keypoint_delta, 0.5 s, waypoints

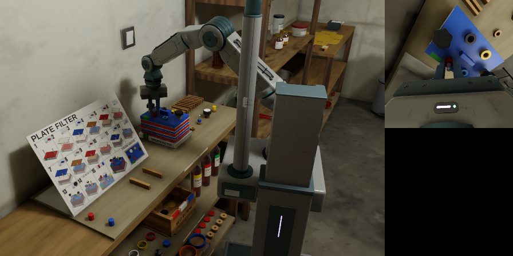R -166 681 1395, -1 100 0, 96 1 27, 17. Base. Camera 833, 0 48 88, 100 0 0

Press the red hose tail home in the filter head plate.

R500501500485500497514501504 B500500500
